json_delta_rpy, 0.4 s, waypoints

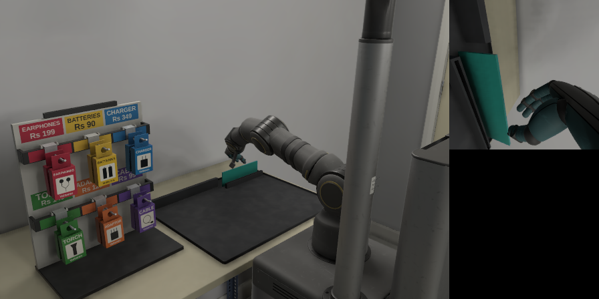R 686 -270 91, 0 -70 -71, 100 -1 0, 24, tips 12 21 105, 18 57 106, 4 57 105. Base. Camera -408 795 682, 70 -63 -34, -67 -74 0

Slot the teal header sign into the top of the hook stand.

{"arm": {"position": {"x": 3.0, "y": 1.6, "z": -38.7}, "rotation": {"roll": 0.1, "pitch": 0.4, "yaw": -0.1}, "thumb": {"thumb_x": 0.1, "thumb_y": -0.2, "thumb_z": 0.0}, "index": {"index_x": -0.8, "index_y": 0.2, "index_z": -0.3}, "middle": {"middle_x": -0.8, "middle_y": 0.0, "middle_z": 0.1}}, "base": {"forward": 0.0, "left": 0.2, "turn_left": 0.0}}
